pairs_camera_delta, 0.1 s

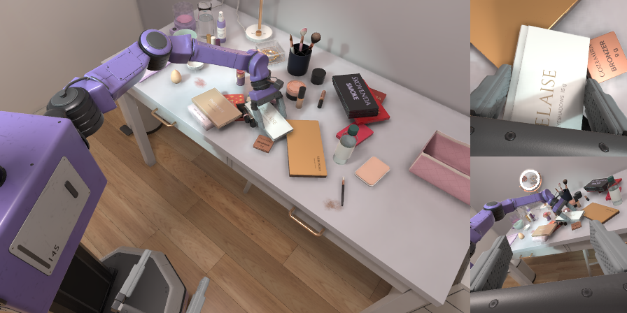R -100 190 516, 32 -72 62, 89 46 8, 94. L 134 -135 1143, 33 85 40, -85 45 -28, 86. Camera 882, 0 -59 -80

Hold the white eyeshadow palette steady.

R: position x=+4 y=-1 z=+3 rotation rx=+0.5 ry=+0.4 rz=-0.3 | L: position x=-1 y=-6 z=-12 rotation rx=-0.1 ry=+0.0 rz=+0.0 grip=-8
